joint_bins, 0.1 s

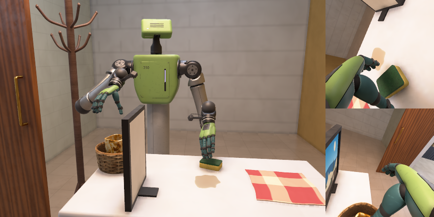R joints 51 27 -46 119 12 -102 77, 577 -113 1076, 34 16 -93, 88 -42 24, 96, tips 15 -21 118, 21 115 119, 4 115 120, -12 116 116, -28 111 98. L joints -1 15 8 122 16 -82 -25, 465 324 869, 10 28 -95, -94 34 1, 96, tips 15 12 123, 21 -106 124, 4 -106 125, -13 -107 122, -28 -104 102. Camera 1623 281 1305, -97 -15 -19, -15 99 -1

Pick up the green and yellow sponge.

128 128 128 128 128 128 128 255 128 128 128 128 128 128 128 128 128 128 128 128 128 128 128 128 128 128 127 128 129 128 255 128 126 128 128 130 128 128 130 128 128 130 128 128 129 129
